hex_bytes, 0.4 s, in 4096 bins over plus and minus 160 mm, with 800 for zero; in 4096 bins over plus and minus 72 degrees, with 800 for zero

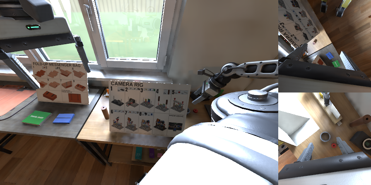R 336 384 394, -27 94 19, 50 -3 87, 77. L -202 127 218, 0 100 0, -76 0 -65, 110. Base. Head -40 41. Camera 538, 0 66 75, 100 0 0

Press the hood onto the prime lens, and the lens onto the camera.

6B17DDBBF80480C89A4CD800800800800800800000800800800800800
